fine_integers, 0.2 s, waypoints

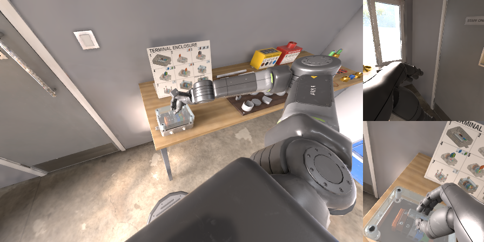R 438 -242 109, 11 32 -94, 98 -21 5, 9, tips 15 35 124, 23 59 125, 6 60 125, -10 42 56, -22 41 51. L 293 444 449, 74 -9 -66, -40 -86 -33, 96, tips 15 12 123, 21 -106 124, 4 -106 125, -13 -107 122, -28 -104 102. Base. Head -32 50. Camera 58 -41 551, 53 -34 -78, -54 -84 1
43782,-24204,10878,-22708,-18550,-4371,910,1511,3541,12384,2310,5946,12532,604,5956,12496,-1010,4229,5608,-2177,4146,5135,29329,44362,44870,-26324,7789,-12195,9600,1501,1196,12309,2111,-10564,12424,399,-10617,12530,-1256,-10691,12154,-2815,-10435,10223,0,0,0,-5646,8810

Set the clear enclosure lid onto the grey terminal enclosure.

43763,-24231,9658,-22706,-18561,-4377,0,1708,5045,11851,2239,5200,12264,629,5332,12216,-1022,4253,5571,-2113,4076,5165,29350,44374,44858,-26330,7787,-12199,9600,1500,1195,12309,2111,-10563,12425,399,-10616,12531,-1257,-10691,12154,-2816,-10435,10223,9,-18,0,-5638,8809
